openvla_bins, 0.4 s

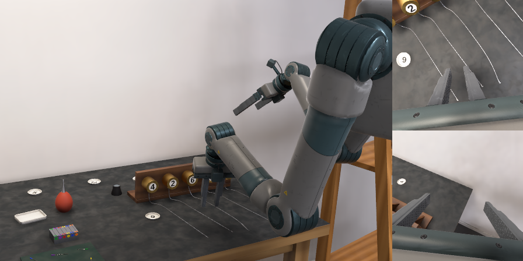R 197 -84 2072, -60 45 66, 66 -19 72, 128. L 43 220 1695, -10 79 60, 99 0 16, 29. Camera 1572, 4 -96 -28

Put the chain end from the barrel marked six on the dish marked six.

128 128 128 128 128 128 255 196 146 121 126 142 132 58
